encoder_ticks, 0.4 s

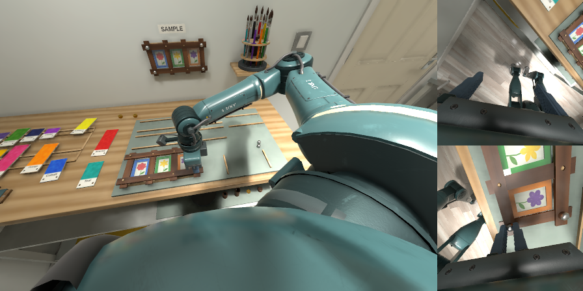R joints 90 49 -106 123 -99 77 15, 363 -175 912, 1 0 -100, 86 -51 1, 14. L joints 112 65 -86 126 -68 104 -116, 329 252 1129, 0 0 -100, 0 -100 0, 110. Torso joints 423. Base. Head -40 48. Camera 86 -50 1349, 52 -43 -74, -64 -77 0
3068,2605,844,3442,918,2921,2221,14,3325,2790,1075,3478,1280,3233,725,110,423,0,0,2048,1593,2593

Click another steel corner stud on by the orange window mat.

3068,2606,846,3440,923,2922,2217,0,3327,2788,1076,3474,1282,3235,724,110,422,0,0,2048,1595,2592
